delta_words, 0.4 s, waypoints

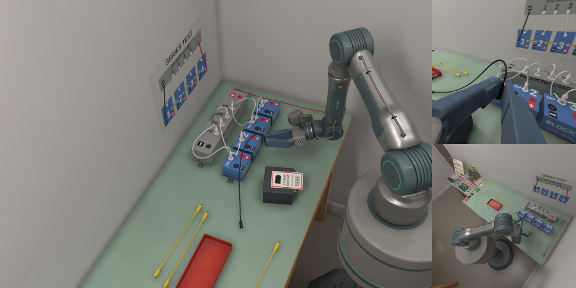R 103 1306 1163, -97 24 1, 7 21 97, 7. Camera 1447, -5 75 66, 100 7 0

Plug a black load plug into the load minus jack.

R left 36 down 21 away 84 tipaway 14 cw 11 tipleft 11 close 2
